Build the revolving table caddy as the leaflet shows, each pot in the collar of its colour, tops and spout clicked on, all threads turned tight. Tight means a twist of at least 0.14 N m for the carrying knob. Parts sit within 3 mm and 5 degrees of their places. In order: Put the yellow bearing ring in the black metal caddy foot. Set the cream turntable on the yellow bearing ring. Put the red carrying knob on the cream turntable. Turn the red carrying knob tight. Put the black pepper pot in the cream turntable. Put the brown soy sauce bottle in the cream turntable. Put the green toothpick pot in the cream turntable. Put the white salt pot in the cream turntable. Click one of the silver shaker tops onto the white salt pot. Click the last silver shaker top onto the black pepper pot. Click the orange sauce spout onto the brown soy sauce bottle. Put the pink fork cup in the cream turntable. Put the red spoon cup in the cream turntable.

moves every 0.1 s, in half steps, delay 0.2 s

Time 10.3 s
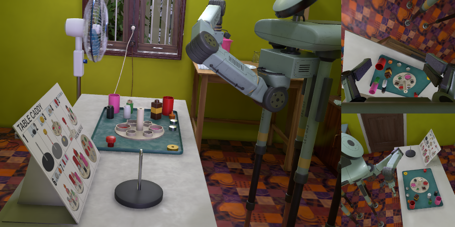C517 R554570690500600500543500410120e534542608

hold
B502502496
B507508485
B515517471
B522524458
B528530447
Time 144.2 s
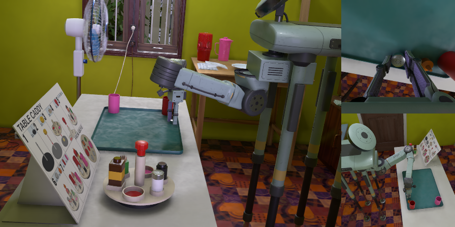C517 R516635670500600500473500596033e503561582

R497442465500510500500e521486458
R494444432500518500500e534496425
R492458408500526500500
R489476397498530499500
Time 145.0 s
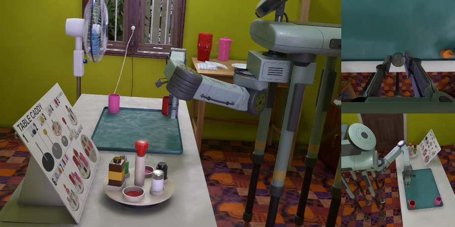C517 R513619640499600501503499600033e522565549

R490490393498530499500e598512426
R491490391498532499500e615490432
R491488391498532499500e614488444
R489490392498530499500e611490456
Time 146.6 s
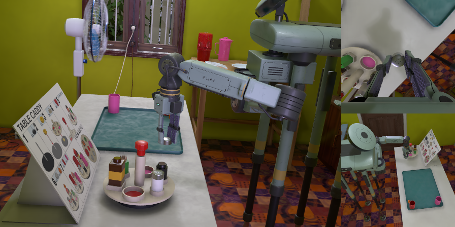C517 R506609544500600501584499554033e593564525

R488492394499530502500
R488496401500528500500e492500499
R491502423498522499500e492480506
R492504449496516501500e494484504
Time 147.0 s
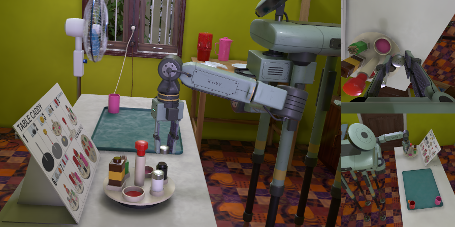C517 R505607520500600502594499534033e593565524

R496504475
hold
R498500499500500500500
R499500502
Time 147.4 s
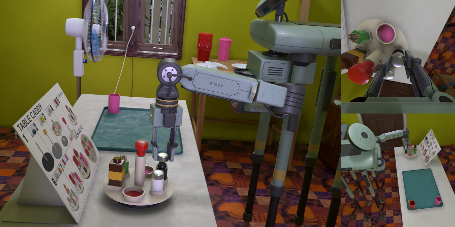C517 R504608513500600500596500527033e592563525

hold
hold
hold
R497510501
R499520502
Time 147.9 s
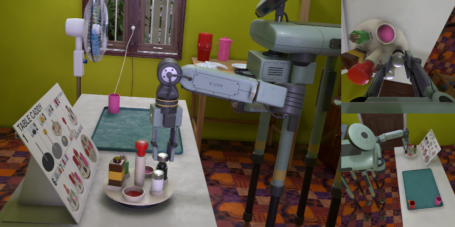C517 R504608514500600500596500527033e592563525

R499522502
R500520500
R500520500
R500522500
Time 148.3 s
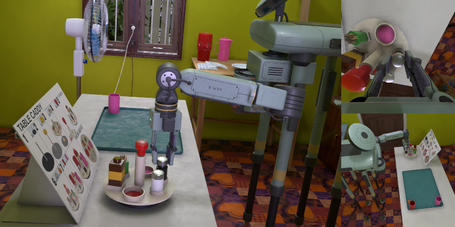C517 R504612514500600500596500527033e592565524

R500522500
R500528500
R498528499
hold
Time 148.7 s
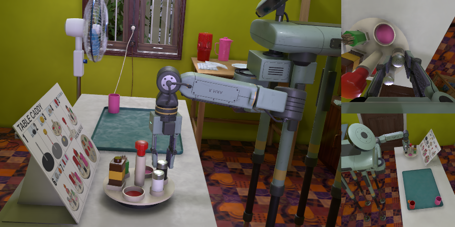C517 R504614514500600499596501527033e593566524

hold
R498510499
R498500499
R500492500
R500484500
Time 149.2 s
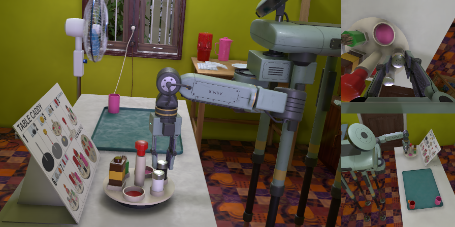C517 R504614514500600500596500527033e593566524

R500486500
hold
hold
R500508500
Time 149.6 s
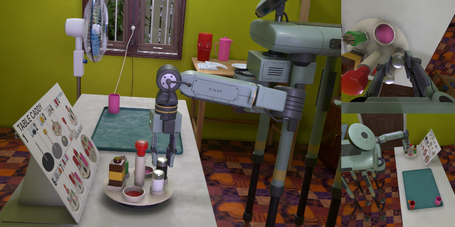C517 R504612514500600500596500527033e592565524

R500514500
R500512500
R500504500500500500511
hold
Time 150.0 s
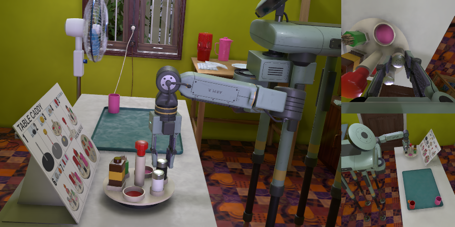C517 R504614514500600500596500527033e593566524

hold
hold
hold
hold
hold
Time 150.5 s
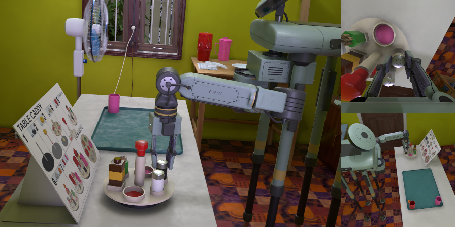C517 R504614514500600500596500527034e593566524

hold
hold
hold
R501478504500502500500
R502458513500506500500
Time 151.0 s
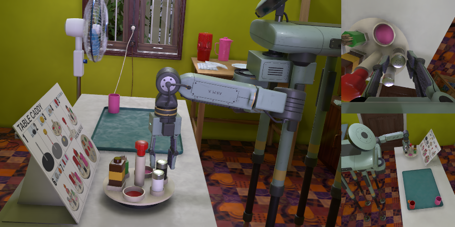C517 R504614514500600500596500527044e593566524

R503458547500518500500
R505470582500530500496
R508486598500534500500
R510496601500536500500
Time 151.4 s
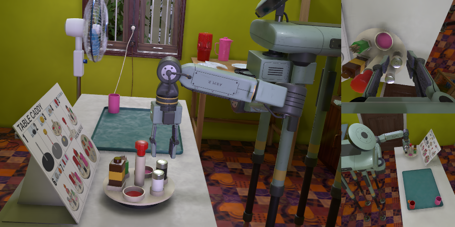C517 R504606527500600500599500511042e593562525

R509504603501538498500
R507508602503538499500
R506510604503538499500
R506510604502538501500
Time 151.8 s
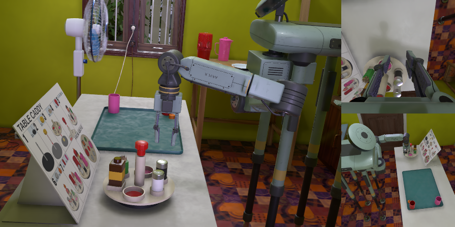C517 R506606549500600499598500483040e592562525

R508510604502538501500
R508512604503538499500e460494501
R508512600503536499500
R508510604503536499500
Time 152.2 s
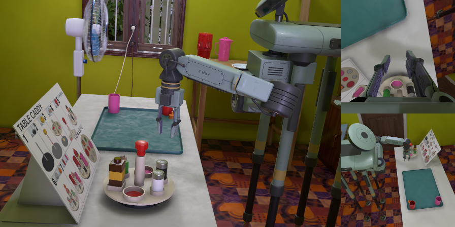C517 R507608569500600499591500459040e585562525

R507510602500536500500
R508510604500538500500
R508510604503538499500
R506510604503538499500
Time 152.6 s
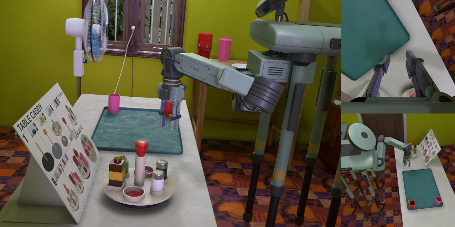C517 R508611591500600499576499435040e570560526

R507512602502538501500
R509512603502538501500e409486543
R508510600502536501500e411484550
R508510604503538499500e407482561
